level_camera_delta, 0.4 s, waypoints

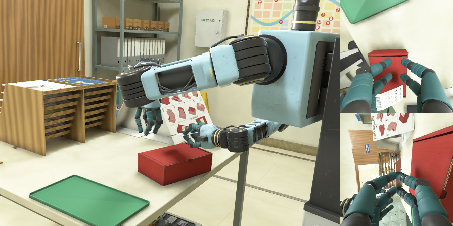R 90 357 1167, -63 17 76, 11 98 -14, 0, tips 18 -6 130, 19 5 130, -19 5 130, -19 -6 130. L -62 341 1146, 0 100 0, -62 0 79, 17, tips 19 17 131, 19 -16 131, -19 -17 131, -19 17 131. Base. Camera 516, 1 23 97, 100 -5 0

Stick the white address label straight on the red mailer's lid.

R490539512498500497500t500513493i500479487m500479487r500520489 L512503511500500500490t500495500i500505500m500504500r500496500 B500500500
